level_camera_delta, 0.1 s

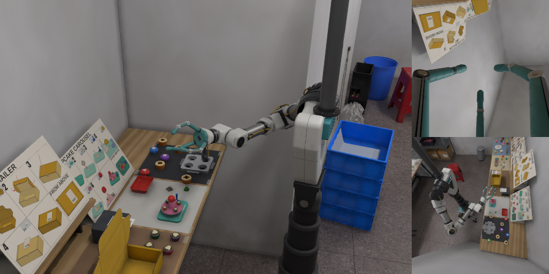R -115 861 1489, -64 -26 -72, 63 -71 -30, 65, tips 0 -39 199, 34 19 199, -34 20 199. Base. Camera 2015, 0 49 87, 100 0 0

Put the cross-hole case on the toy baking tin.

R489522528492504478501t500500500i500500500m500500500 B500500500
